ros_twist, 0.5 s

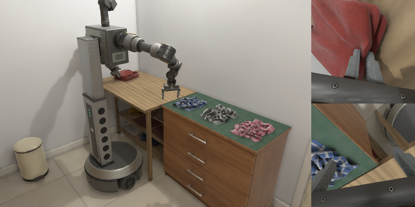R 310 -469 918, 10 18 -98, -88 47 0, 110. L 416 482 842, 62 17 -77, -73 -25 -64, 13. Base. Camera -889 -1782 1670, 57 71 -41, 78 -63 -2

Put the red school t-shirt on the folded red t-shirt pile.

right_twist: {linear: {x: 0.000, y: 0.000, z: 0.000}, angular: {x: 0.00, y: 0.00, z: 0.00}}
right_gripper: {position: 0.110}
left_twist: {linear: {x: -0.005, y: 0.000, z: 0.005}, angular: {x: -0.02, y: -0.02, z: 0.03}}
left_gripper: {position: 0.016}
cmd_vel: {linear: {x: 0.000, y: 0.000}, angular: {z: 0.000}}
